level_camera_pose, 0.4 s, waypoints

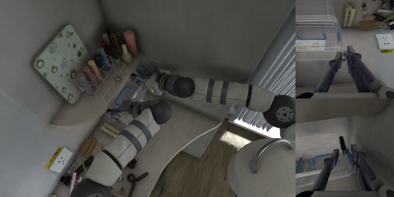R -93 694 460, -68 51 52, 63 4 78, 31. L -177 687 308, -71 64 29, -42 -6 -91, 13. Camera 1623, -7 88 47, 100 8 0
R477673365432551552563504578031 L456672327429564529458494409013

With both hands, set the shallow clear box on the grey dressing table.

R476674365432551553563504578010 L456672327429564528458493409009
